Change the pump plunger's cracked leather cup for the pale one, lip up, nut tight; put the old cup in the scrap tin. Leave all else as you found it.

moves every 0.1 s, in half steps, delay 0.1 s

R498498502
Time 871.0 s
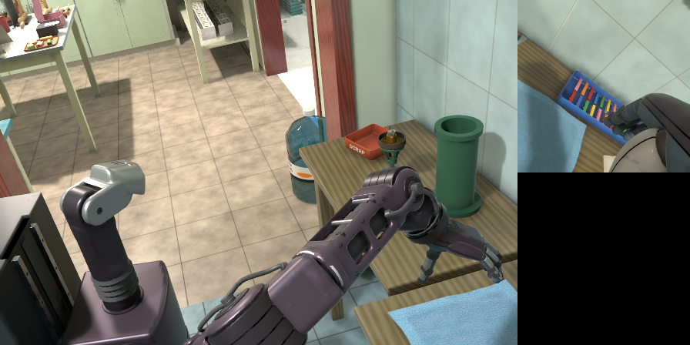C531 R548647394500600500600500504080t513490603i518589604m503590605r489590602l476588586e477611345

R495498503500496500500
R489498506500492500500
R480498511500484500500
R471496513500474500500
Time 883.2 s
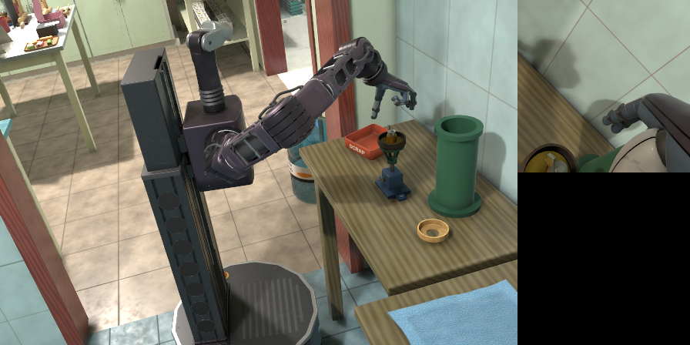C531 R557652544500600500595500530080t513489603i520589604m505590605r491533558l482533552e493620486

R508512503
R517526507t500507501m500495500
R527538509i500499500m500499500
R527546509t500508501i500495501m500496500r500501499l500500499e519512507
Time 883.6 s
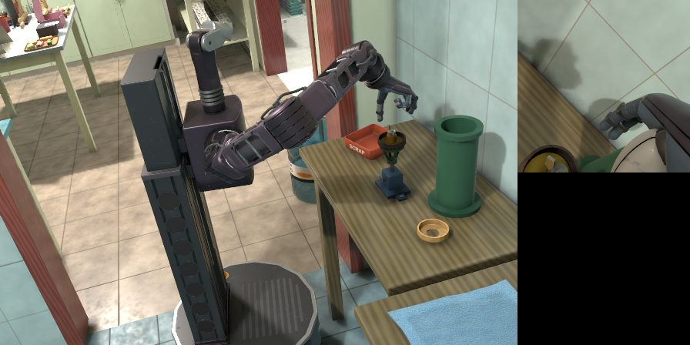C531 R560655545500600500595500530069t513499605i520581605m505581605r492533556l483533550e494621486

R523546506t500501500i500499500m500499500l499500500e515512505
R513542504t500510501i500495501m500495500l500500499e512512502
R508536503t500497500i500502500m500500499l500500501
R502530502i500500499m500501500r500500501
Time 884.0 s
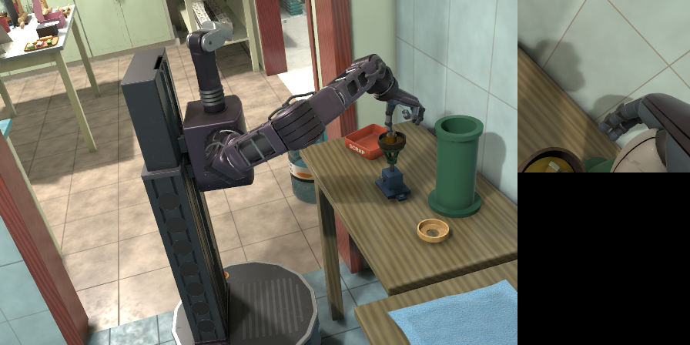C531 R564664545500600500595500530060t513505605i520578606m505577605r492534555l482533549e497623487

R500522502t500495499i500501499m500502500
R502514502
R506506499
R511502498
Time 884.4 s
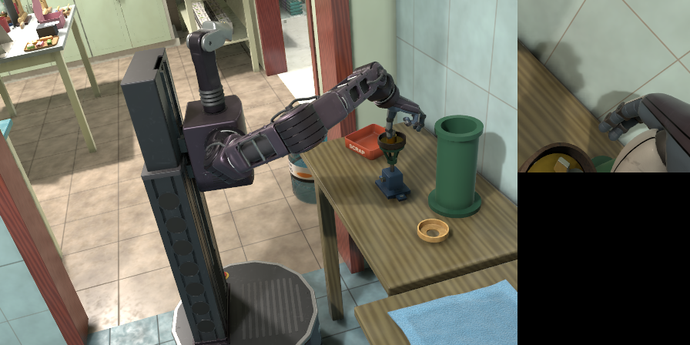C531 R565668545500600500595500530066t513500605i520578605m505579605r492534556l482533550e498625487

R515498497
R516498501
R518498503
R515500505t498504500
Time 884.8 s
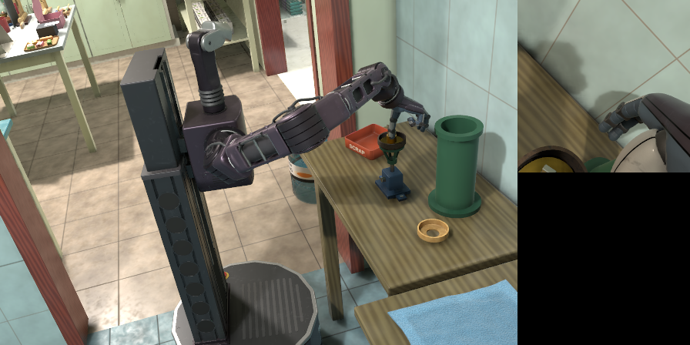C531 R568669545500600500595500530070t514496604i520578605m505579605r492534556l482533550e500626488

R509500504t498505501
Rt498507501
hold
Rt497508501
